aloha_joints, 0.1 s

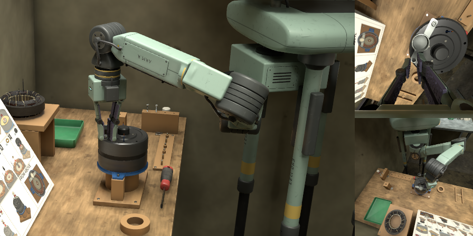R joints -68 113 67 114 59 99 34, 612 22 183, 0 0 -100, -100 -5 0, 14. Torso joints 598. Base. Camera 954 1372 768, -34 -87 -36, -94 34 6
[-1.182, 1.981, 1.174, 1.990, 1.029, 1.731, 0.588, 0.12, 0.598, 0.000, 0.000, 0.000]

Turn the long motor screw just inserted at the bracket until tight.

[-1.180, 1.968, 1.168, 1.994, 1.036, 1.741, 0.477, 0.12, 0.598, 0.000, 0.000, 0.000]
